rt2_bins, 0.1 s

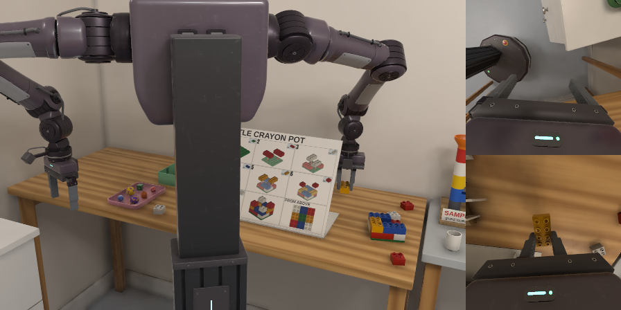R 362 -531 67, 0 0 -100, -38 -92 0, 30. L 233 367 134, 0 0 -100, 82 57 0, 110. Base. Camera -1033 104 663, 94 -16 -31, -17 -99 1

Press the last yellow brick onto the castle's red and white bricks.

0 114 117 131 128 128 128 209 128 128 128 128 128 128 0 128 128 128
